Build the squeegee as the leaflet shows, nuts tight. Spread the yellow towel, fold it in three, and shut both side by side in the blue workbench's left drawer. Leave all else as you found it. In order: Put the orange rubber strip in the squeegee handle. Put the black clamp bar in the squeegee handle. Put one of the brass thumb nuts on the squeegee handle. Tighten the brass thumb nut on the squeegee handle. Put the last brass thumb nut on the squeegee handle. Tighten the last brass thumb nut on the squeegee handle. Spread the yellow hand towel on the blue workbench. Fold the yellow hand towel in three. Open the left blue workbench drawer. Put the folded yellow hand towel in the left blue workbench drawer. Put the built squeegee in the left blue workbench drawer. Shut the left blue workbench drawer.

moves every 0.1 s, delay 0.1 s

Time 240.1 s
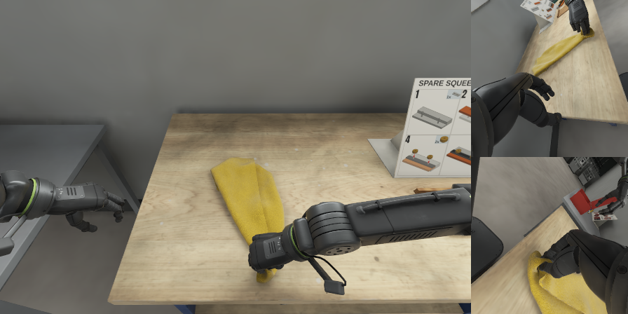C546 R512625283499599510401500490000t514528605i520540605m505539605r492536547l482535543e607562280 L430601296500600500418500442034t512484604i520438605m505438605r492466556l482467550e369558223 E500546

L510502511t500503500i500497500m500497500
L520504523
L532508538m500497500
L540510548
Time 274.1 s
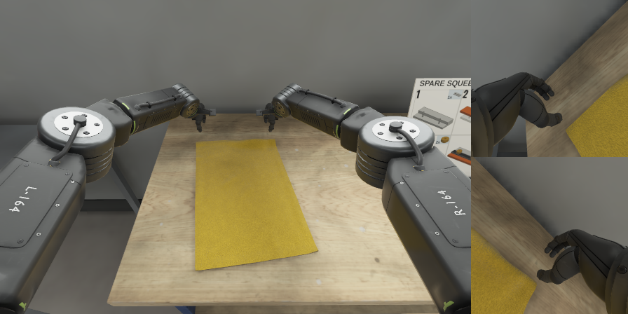C546 R528617399499600508490492599034t513516604i520563605m505563605r492534555l482533550e560559304 L466617398500600508497508400035t513485604i520437605m505437605r492466556l482467550e436555304 E500546

R509522469495498500500 L499522468495487500500e492495499
R507521474495499500500 L500520473496489500500e493502498
R504518482 L500518482497493500500e496509498
R501516489 L500516489e499513499
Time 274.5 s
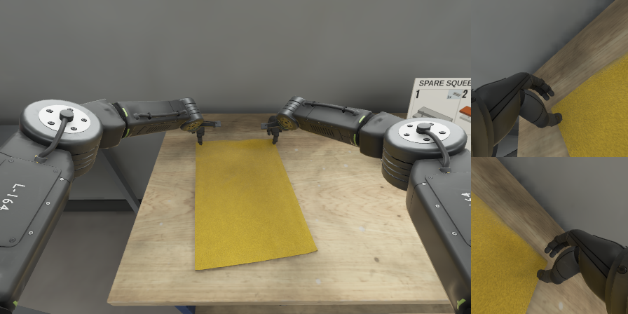C546 R530624390499600504488496599034t513516604i520563605m505563605r492534555l482533550e569558303 L465624389499600504511504401035t513485604i520437605m505437605r492466556l482467550e431552304 E500546

R500515494 L500515494
R500513497 L499514496
R500509498 L500509498
hold
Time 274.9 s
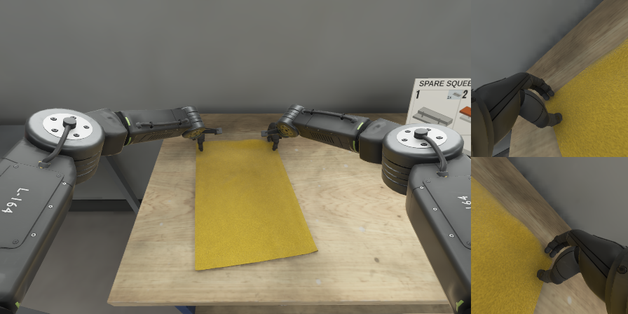C546 R530630388499600502488498599034t513516604i520562605m505563605r492534555l482533550e570560302 L465630387499600503513503401035t513485604i520437605m505437605r492466556l482467550e431555303 E500546

hold
Lm500501500
Lt500500501
Ri499500501 L500501499
Rt500504500i500496500m500496500 Lt500496500i500504500m500505500
Lt500495500
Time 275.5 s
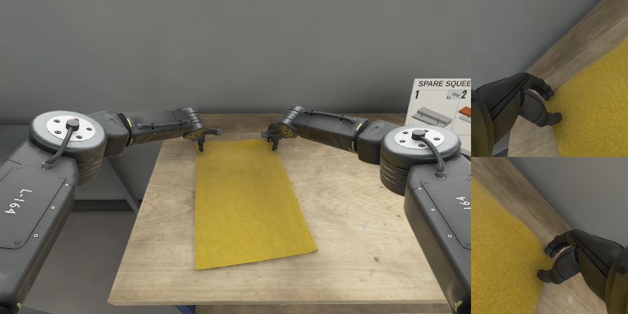C546 R530630389499600503488497599033t513516604i520562605m505563605r492534555l482533550e570561303 L465630388499600503513503401034t513484605i520437605m505438605r492466556l482467550e432556304 E500546

Rt500504500i500495500m500495500 Li500504500m500505500
Rt500504500i500495500m500496500 Lt500495500i500504500m500505500
Rt500504500m500496500 Lt500495500i500504500m500505500
Rt500504500i500495500m500496500 Lt500495500i500504500m500505500
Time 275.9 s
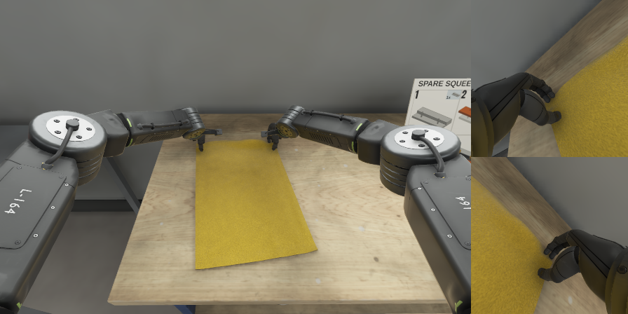C546 R530630389499600503488497599026t513519604i520559605m505558605r492534555l482533550e570561303 L465630388499600502513503401026t513481605i520441605m505443605r492466556l482467550e432556304 E500546

Rt500504500i500495500m500496500 Lt500495500i500504500m500505500
Rt500505500i500495500m500496500 Lt500494500i500505500m500505500
Rt500505500i500494500m500496500 Lt500494500i500505500m500505500
Rt500505500i500494500m500496501 Lt500493500i500505500m500505500
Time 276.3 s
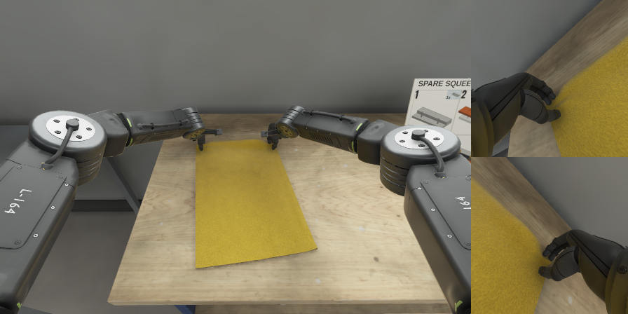C546 R530630389499600503488497599019t513522605i520554605m505554605r492534555l482533550e570561303 L465630388499600502513503401019t512478605i520445605m505448605r492466556l482467550e432556304 E500546

Rt500505500i500494500m500496501 Lt500493500i500506500m500505500
Rt500506500i499494500m500496501 Lt500492499i500507499m500506499
Rt500506500i499493500m500495500 Lt501497499i500508499m500506500
Rt500507499i499493499m500494499 L500503499i500504499m500506500
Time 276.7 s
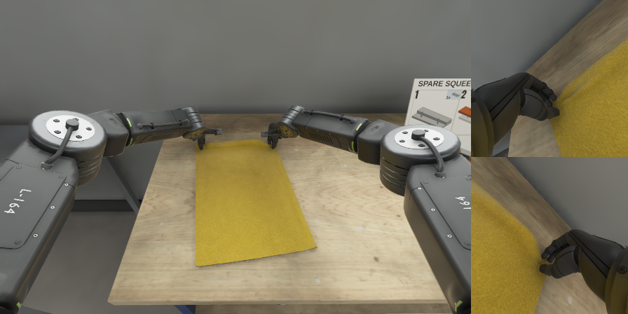C546 R530630389499600503488497599009t513527605i520548606m505549606r492534555l482533550e570561303 L465630388499600503513503401009t512474605i520449606m505455605r492466556l482467550e432556304 E500546

Rt500508499i500492498m500494499 Lm500506499
Rt500508499i500496499m500494500 Lt500496499i499502499m500501499
Rt500504499m500495500 Lt501484495i498507497m499506496r500500499l500500499
Rt500505498m500498499 Lt503473489i497513495m498511493r500500497l500500498
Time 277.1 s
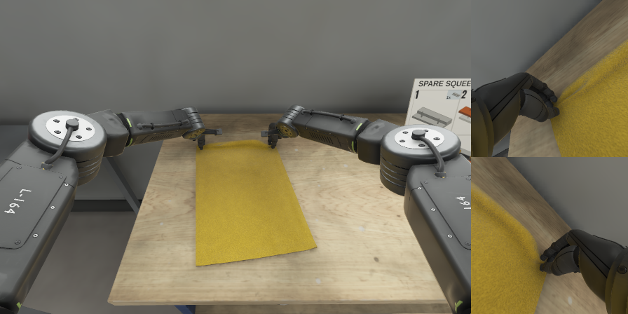C546 R530630389499600503488497599003t513529606i521544606m506545606r492534555l482533550e570561303 L465630388499600503513503401006t513474605i520453605m506458606r492466556l482467550e432556304 E500546

Rt501519494i497491497m499493496r500500499l500500499 Lt504467483i497515493m498515490
Rt503530487i496486494m498488493r500500497l501500498 Lt504469484l501500498
Rt505538480i494482491m498484490 Lr500500498l501500498
Rl501500498 Li498513494r500500498
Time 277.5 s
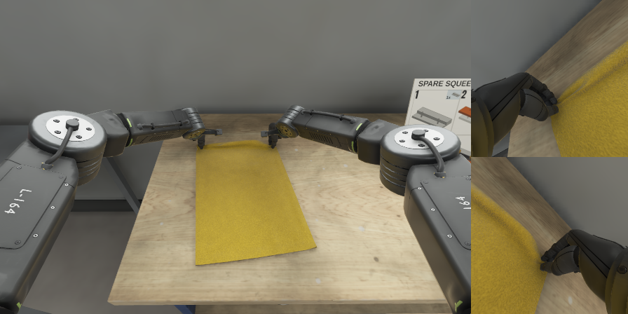C546 R530630389499600503488497599001t512530605i517543606m507543605r492534554l482533549e570561303 L466630388499600503513503401000t513470604i518456604m505458605r492466553l482467548e432556304 E500546

Rm497485491r500500498l501500498 Lt504469484i498514494m498515491r500500498l500500498
Rr500500498 Lr500500498l500500498
Rt505536481r500500498l500500498 Lr500500498
Ri494484492r500500498l500500498 Li499514493m498515491r500500498l500499498
Rr500500498 Lt505468484r500499498
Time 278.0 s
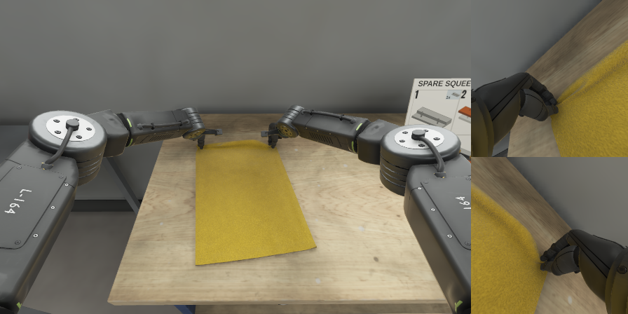C546 R530630389499600503488497599000t512530605i520541605m505543605r492534551l483533546e570561303 L466630388499600503513503401000t512470604i517457605m505459605r492466550l482467545e431556304 E500546

Rr500500498l500500498
Rr500501498 Ll500499499
Rl500501499 Lm498516490r500499499
Rl500501499 Li496513494
Rr499501499 Lt504467483
Rl500501499 Lr499499499
Li497514493
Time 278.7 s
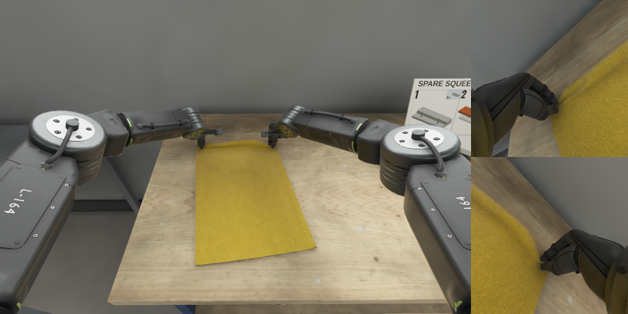C546 R530630389499600503488497599000t512530605i521541605m505543605r492534548l482534544e570561303 L466630388499600503513503401000t513470604i519458604m505459605r492465548l482465543e431556304 E500546

Rr500501499 Lm498516490
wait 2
R501498495r500501500 L500495495
R501493492 L501486489
R502486486 L502475480
R502478481 L503467472t504476486
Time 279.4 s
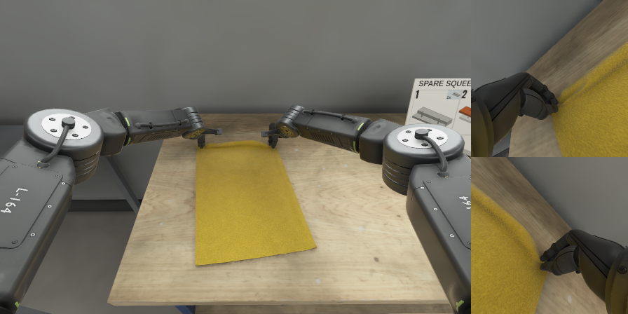C546 R531629388499600502488497599000t512530605i521541605m505543605r492536547l482535543e571560303 L466629387499600503513503401000t513468604i519458604m505459606r491464547l482465543e430555304 E500546

R502474477 L504463466e475467491
R502476477 L504465465e480469492
R501484483t505536481m498484491 L502475474
Lm499510492
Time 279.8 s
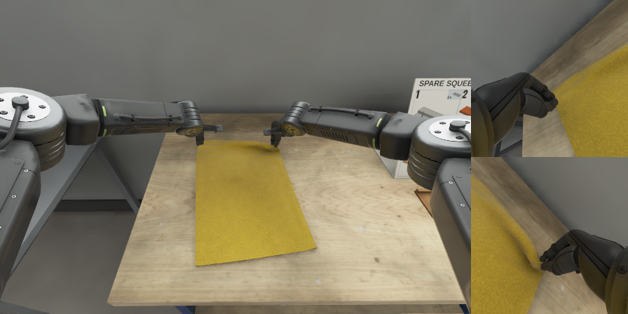C546 R531623382499600503488497599000t512531605i521541605m505543605r492536547l482535543e579554300 L467619378499600503513503401000t513461602i519459604m505463604r491464547l482465543e422544301 E500546

hold
R500499499m498484490 L500499498
Lt503480489i497512494m499509493r500499499l500499499
Lt502489494i499507497m500505497r500499498l500499498
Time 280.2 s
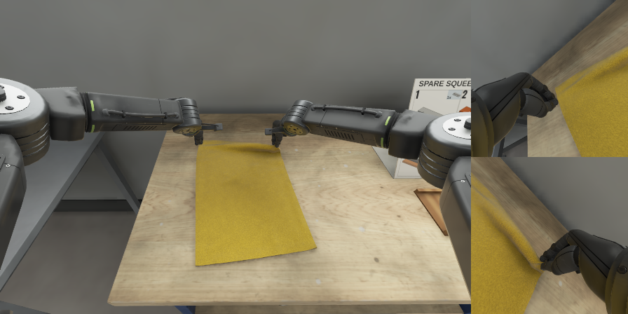C546 R532621380499600502488498599000t512531605i521541605m506543606r492536547l482535543e581553299 L467615374499600503513503401000t513460602i519459604m504462604r491464547l482465543e420541300 E500546

Lt500498498i500502499m500501499
Lt499505501i501499501m499498501r500499499
R500499500 L500500500r500500502l500501502
R499500501 Lt498503500r500501503l501501503
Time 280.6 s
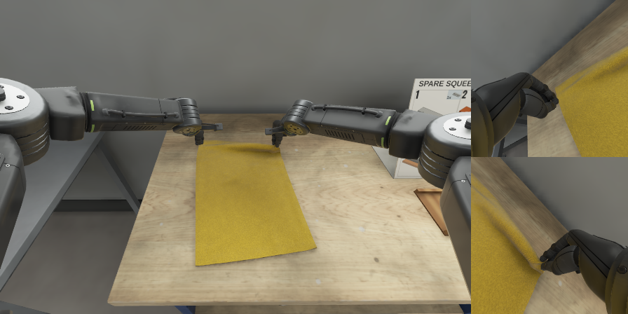C546 R532620380499600502488498599000t512531605i521541605m505543605r492536547l482535543e581553299 L467615374499600503513503401000t514461602i521458605m505462604r491463545l481464541e420541300 E500546

L500500500r500502504l501501504
Lm500498501l501501503
Lr500501502
R500499498 Li500501499
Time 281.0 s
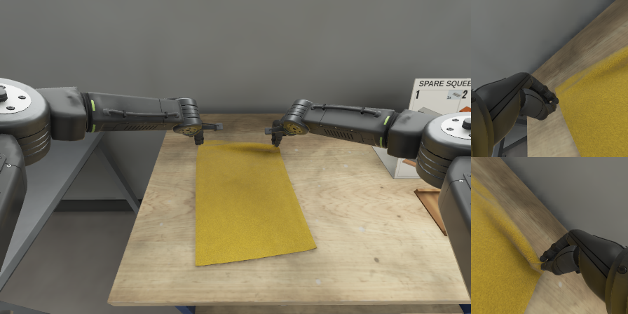C546 R531621380499600502488498599000t512531605i521541605m505543605r492536547l482535543e580553299 L467615374499600502513503401000t513463602i521457606m504461604r491465549l482465544e420542300 E500546

Li499502499r500500501
L501503504t499504501i500499500m500496502l500500501
L502509512t498513502i501489502m500486503r500500502
L503511516t498524502i501481501m500476503r500502503l500500501
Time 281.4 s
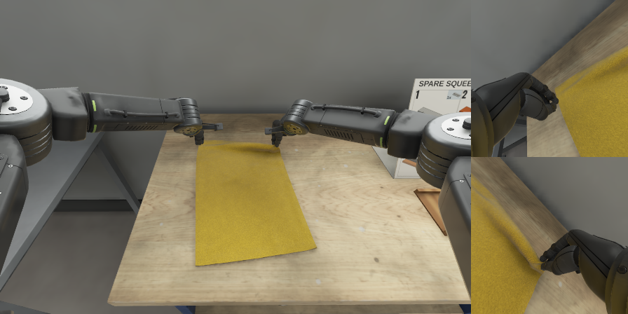C546 R531620380499600502488498599000t512531605i521541605m505543605r492536547l482535543e580553300 L467616375499600502513503401000t513465602i521457606m504459605r491465551l482466546e420542300 E500546

Lt499524501i500478500m500476500l500500501
Lt500516501r500501503l500500501
Li499491499m501491499l500500501
Ll500500501
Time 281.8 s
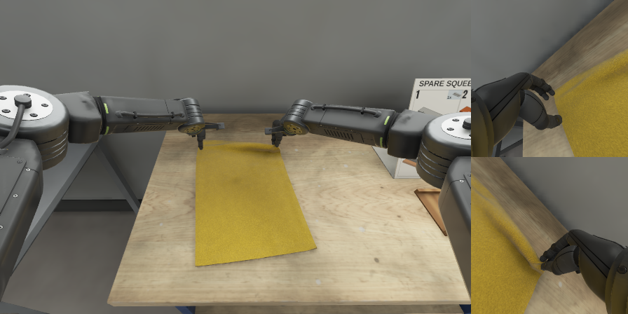C546 R531621380499600502488498599000t512531605i521541605m505543605r492536547l482535543e580553299 L468618378499600502513502401042t511489604i521434606m504434606r492467554l482466547e424545301 E500546

Lt501500500m501499500r500499501l500500501
L500500499t501499500l500500501
hold
Li499500500
hold
L501503505l501500501
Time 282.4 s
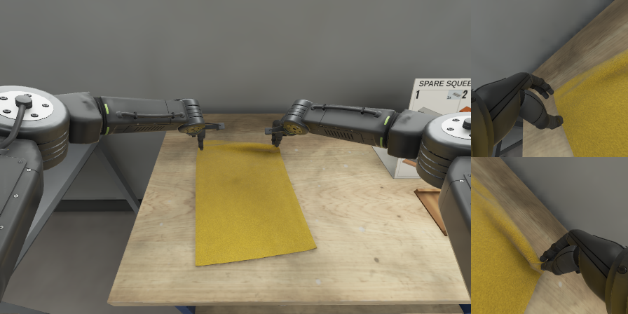C546 R531621380499600502488498599000t512531605i521541605m505543605r492536547l482535543e580553299 L468618379499600502513503401044t512489604i520432606m505432606r492466555l481466549e424545301 E500546

L503511517
L505518525
L505521527l500501500
L504520521l500501500
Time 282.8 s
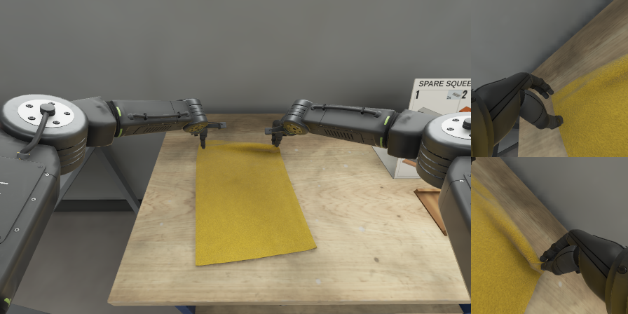C546 R532620380499600502488498599000t512531605i521541605m505543605r492536547l482535543e580553300 L469622384499600502512502401044t512489604i520432606m505432606r492466555l482466549e428549303 E500546

L502518513
L500516505l500500501
L499515501
L499512499
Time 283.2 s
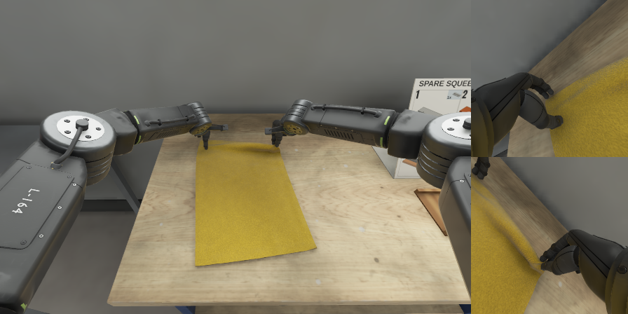C546 R531620380499600502488498599000t512531605i521541605m505543605r492536547l482535543e580553299 L470628389499600502512502401044t512489604i520432606m505432606r492466555l482467550e435557304 E500546

hold
hold
hold
Lt501500501
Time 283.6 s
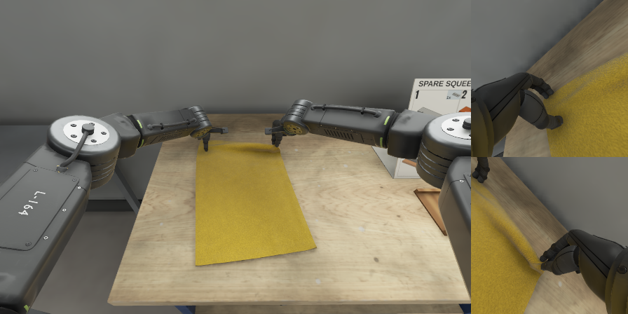C546 R531620380499600502488498599000t512531605i521541605m505543605r492536547l482535543e580553300 L470630389499600503512503401044t512489604i520432606m505432606r492466555l482467550e436559304 E500546

Lm500500499
Lt501497501i500503500m500503500
Lt501495500i500505500m500505500
Li500505500
Lt501495500i500506500m500505500
Li500506500m500505500
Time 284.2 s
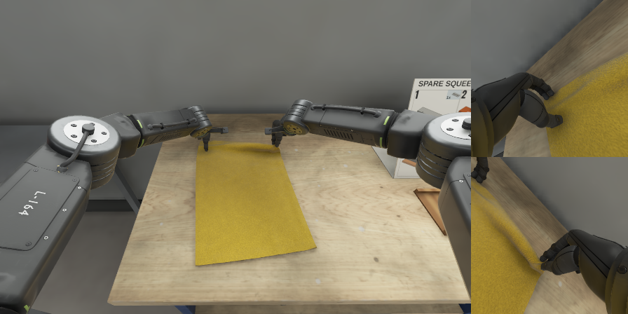C546 R531620380499600502488498599000t512531605i521541605m505543605r492536547l482535543e580553300 L470630389499600502512502401039t512488605i520436606m505436605r492466555l482467550e436559304 E500546

Lt501495500i500506500m500505500
Lt501494500i500506500m500505500
Li500506500m500505500
Lt501494500i500507500m500505500
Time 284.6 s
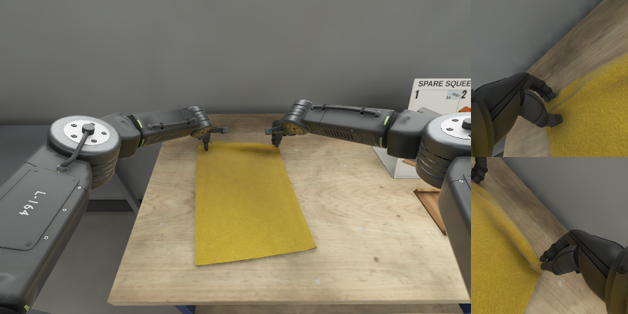C546 R531620380499600502488498599000t512531605i521541605m505543605r492536547l482535543e580553300 L470630389499600502512502401031t512486605i520443606m505442605r492466555l482467550e436559304 E500546

Lt501493500i500507500m500505500
Lt501493499i500507499m500505500
Lt500492499i500507499m500505500
Lt500492499i500506499m500505500
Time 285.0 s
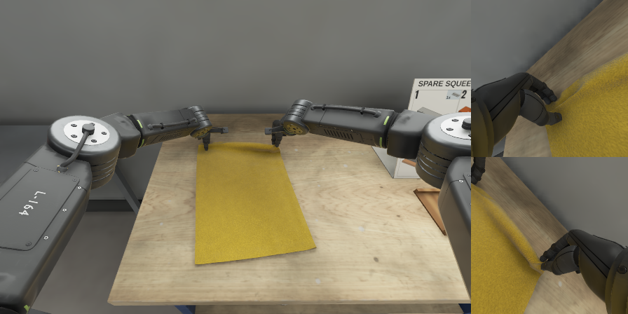C546 R531620380499600502488498599000t512531605i521541605m505543605r492536547l482535543e580553300 L470630389499600502512502401021t512483605i520451606m505448605r492466555l482467550e436559304 E500546

Li500505500m500505500
Lt501494500i500505500m500505500
Lt501493500i500505499m500505500
Lt501493500i500506498m500505500
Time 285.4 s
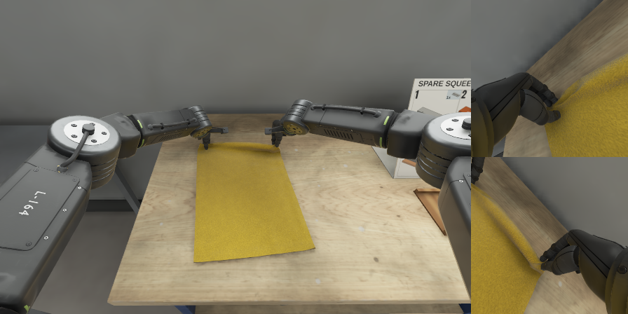C546 R531620380499600502488498599000t512531605i521541605m505543605r492536547l482535543e580553300 L470630389499600502512503401012t512479605i520456606m505454605r492466555l482467550e436559304 E500546

Lt501497500m500505500
Lm500506500
L499503499t501489498i498502500m500503499
Lt502476493i496507497m499507495r500500498l500500498
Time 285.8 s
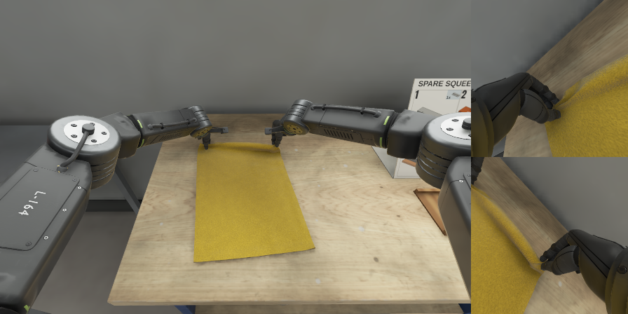C546 R531620380499600502488498599000t512531605i521541605m505543605r492536547l482535543e580553300 L470630390499600502512503401008t512479605i521459605m505458606r492466555l482467550e436559304 E500546

Lt504465486i494513494m498512491
Lt505462482i494515492m498514490r500500497l501500498
Ll501499498
Lm498514491r500500498
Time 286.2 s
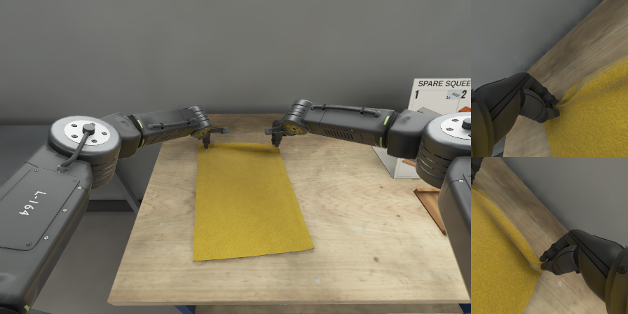C546 R531620380499600502488498599000t512531605i521541605m505543605r492536547l482535543e580553300 L470630390499600502512503401002t512475605i520461605m505460604r492466554l482467548e436559304 E500546

Lr500500498l500500498
Lt505464483m498515491r500500498l500500498
Li493516492r500500498
Lt505463483r500500498l500500498
Lm498515490r500500498
Lt505463482r500499498l500499498
hold
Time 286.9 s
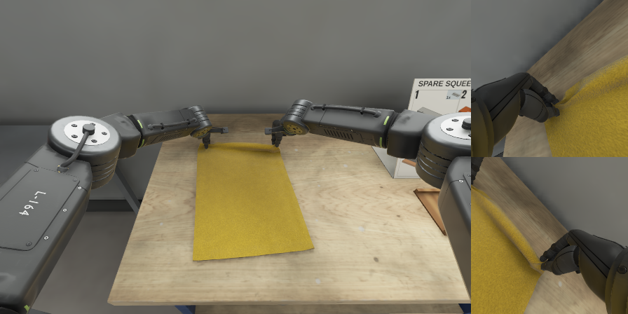C546 R531620380499600502488498599000t512531605i521541605m505543605r492536547l482535543e580553300 L470630390499600503512503401002t512475605i521460605m505460605r492466549l482466544e436559304 E500546

Lm498516490r500499499
Lr500499499
hold
Lt505462482
Lr499499499
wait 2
L499496494
L499487489
L500477481
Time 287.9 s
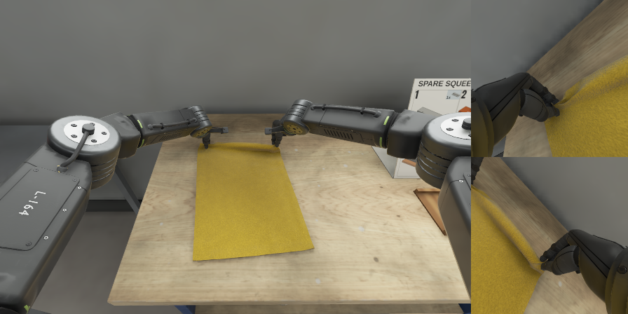C546 R531620380499600502488498599000t512531605i521541605m505543605r492536547l482535543e580553300 L470630389499600503512503401002t512475605i521460605m505460606r491464547l482465543e436559304 E500546

L500469474
L501466469
L501468468499500499500
L500477476
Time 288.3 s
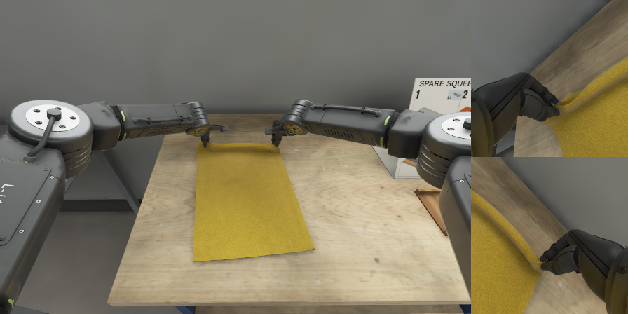C546 R531620380499600502488498599000t512531605i521541605m505543605r492536547l482535543e580553299 L470622382499600503513503401002t512474605i521460605m505460606r491464547l482465543e428550303 E500546

hold
hold
hold
hold
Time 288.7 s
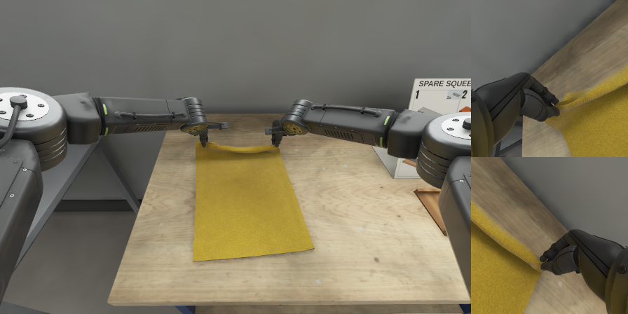C546 R532620380499600502488498599000t512531605i521541605m505543605r492536547l482535543e580553300 L470616377500600502513502401002t512474605i521460605m505460606r491464547l482465543e423546301 E500546

hold
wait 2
R500495491 L501494487
R501491482 L502490476
R501491474 L502490466
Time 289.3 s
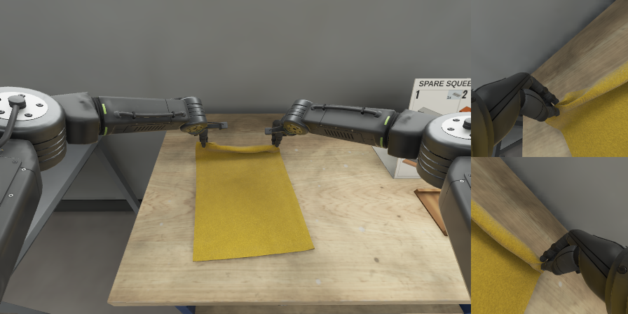C546 R532620380499600502488498599000t512531605i521541605m505543605r492536547l482535543e581553299 L470616376500600502513502401002t512474605i521460605m505460606r491464547l482465543e422545301 E500546

R502494471e516492492 L502494460
R502501470 L502503458
R502507471 L502512459
R502513471 L502520460e491505497
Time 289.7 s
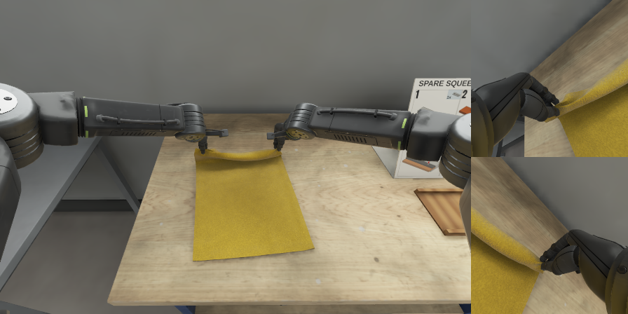C546 R532618372499600503488497599000t512531605i521541605m505543605r492536547l482535543e587550297 L471614365500600503513503401002t512474605i521460605m505460606r491464547l482465543e416542299 E500546

R502516472 L502524460
R502516474 L502524463
R502514477 L502522468
R501511482 L502518474
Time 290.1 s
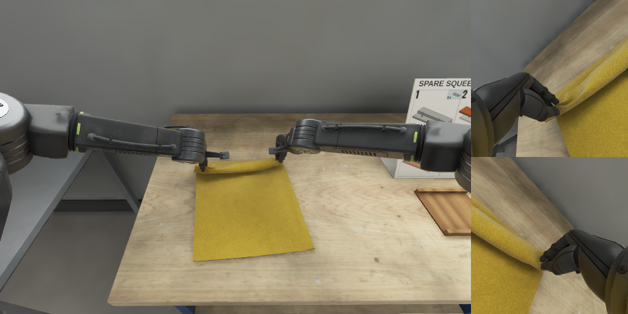C546 R533623363499600503488497599000t512531605i521541605m505543605r492536547l482535543e592552294 L472621352500600503513503401002t512474605i521460605m505460606r491464547l482465543e413544297 E500546

R501509486 L501513481
R500505491 L501507488
hold
L500500497
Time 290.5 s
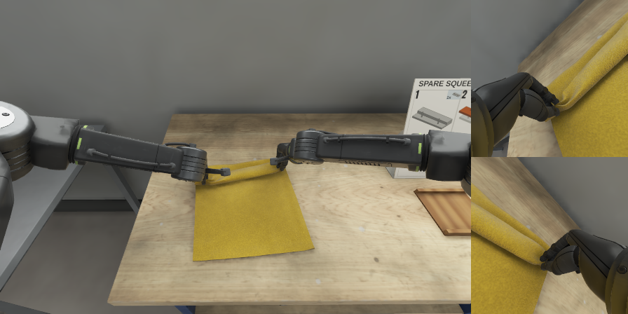C546 R533626358499600502488498599000t512531605i521541605m505543605r492536547l482535543e594554292 L473626345500600502513502401002t512474605i521460605m505460606r491464547l482465543e412547297 E500546

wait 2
R500499499
R500498499499500499500t505531484i495488494m499488492r500500501l500500501 L500499499499500500500t504467486i495513494m498512492r500500501
R500497500497500499500t502512494i499504500m500501497r500499503l501498502 L500497500498500500500t502485494i499498499m500497497r500500503l500500502
R500495501495500499500t501491499i500515501m500515500r500498506l501499504 L499495501495500500500t500504499i500484501m500483500r501502506l501501504
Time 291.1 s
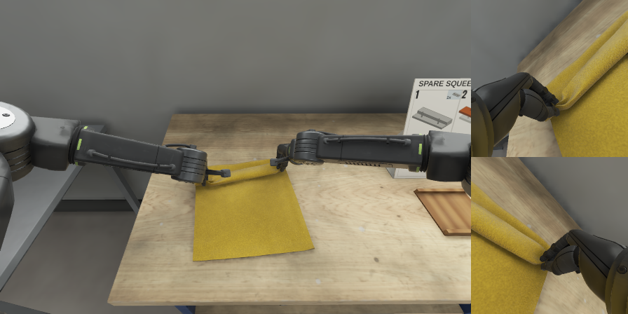C546 R533626358500600502488498599000t512531605i521541605m505544605r492536547l482535543e594554292 L473626345500600501513501401002t512474605i520459605m506460606r491464547l482465543e412547297 E500546

R499492504492500499500t501484500i500518501m500518501r500498507l500499506 L499492504493500499500t500511500i500481501m500480501r501502507l501502506
R499491508490500499500t501481500i499519499m500518501r500499505l500499505 L498491508490500499500t500513500i500481499m499480500e504491501
R498491513487500498500t500489500i499512499m500509500r500499503 L498491513488500499500t500509500i499488499m500489500e507490502
R498493517486500498500i499505500m500502500l500500501e475493514 L498493517486500498500i500496499m500496499r500500501l500500501e507492502
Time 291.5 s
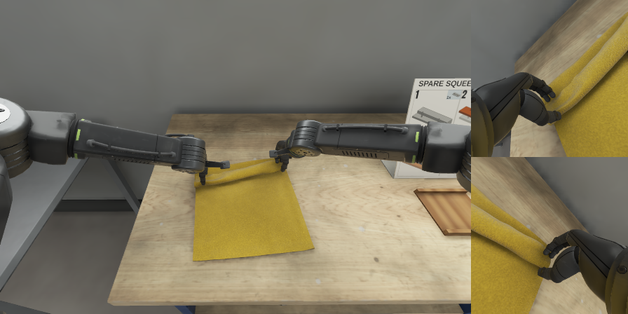C546 R533625359501600494488506599027t513519605i521558606m505561606r492534554l482533549e592552294 L472625346500600495513495401028t512482605i520441606m505441606r492466554l482467549e412546297 E500546

R497496519486500498500i500501500m500499500r500500501e471496515 L498496519486500498500t501500500l500500501
R498501517488500499500 L498501517487500498500t500499500m500501500
R498505513490500499500 L499506513489500498500t500499500
R499507505493500500500t500501500 L500507505493500499500
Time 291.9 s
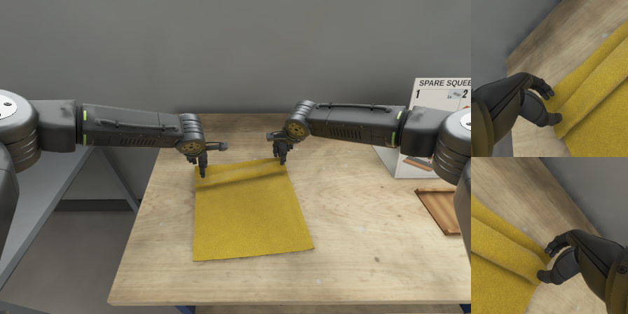C546 R533623365503597477488523597035t513515604i520563605m505563605r492534556l482533550e584550298 L472623352503597477512477403035t513484605i520437605m505437605r492466555l482467550e415544298 E500546

R499506496 L500507497
R501504484 L501504484
R502502473 L502502473
R503500464 L503500464
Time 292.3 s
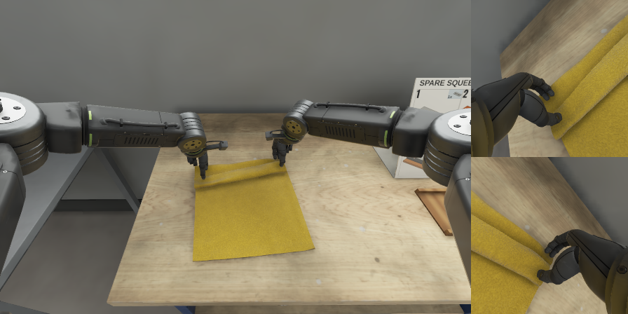C546 R533625364503596472488528595034t513516604i520563605m505563605r492534556l482533550e581551299 L472625351503596473512472405034t513484604i520437605m505437605r492466555l482467550e417546299 E500546

R504499459e522491488 L504500460e489495495
R504500457 L504500458e490493495
R504500457 L504500457
R504500456 L504500456
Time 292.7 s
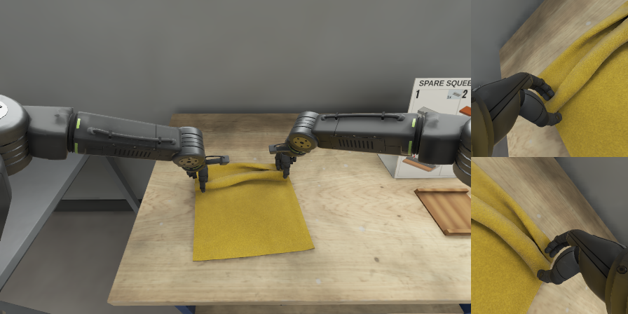C546 R534626351503596473488527596034t513516604i520563605m505563605r492534556l482533550e589549295 L473626338503596473512473404034t513484604i520437605m505437605r492466555l482467550e413544297 E500546

R504499457 L504500457
R504499458 L504499458
R504497461500500500500 L504497461500500500500e497497498
R503490465505499500500 L503490466505500501500
